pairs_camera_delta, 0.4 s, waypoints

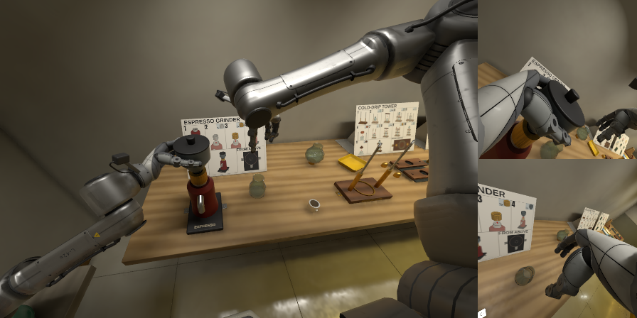R 74 -55 535, 0 78 63, 70 -45 56, 74, tips 11 5 134, 26 96 135, 6 96 135, -11 43 72. L -141 -25 500, 92 -11 37, 37 59 -72, 98, tips 9 7 133, 25 -109 135, 6 -107 135, -12 -106 132. Base. Head -13 39. Camera 609, 0 -77 -63

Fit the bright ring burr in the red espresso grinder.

R: position x=-11 y=+3 z=-1 rotation rx=+0.0 ry=-0.1 rz=-0.1 grip=+1 thumb thumb_x=+0 thumb_y=-1 thumb_z=+0 index index_x=+0 index_y=+0 index_z=+0 middle middle_x=+0 middle_y=+0 middle_z=+0 ring ring_x=+1 ring_y=+0 ring_z=+0 | L: position x=-42 y=-15 z=-24 rotation rx=+0.1 ry=+0.0 rz=+0.0 grip=-15 thumb thumb_x=+0 thumb_y=-42 thumb_z=+1 index index_x=-2 index_y=+22 index_z=+3 middle middle_x=+0 middle_y=+18 middle_z=-1 ring ring_x=+1 ring_y=+5 ring_z=+1 | base forward=+0 left=+0 turn_left=+0.0
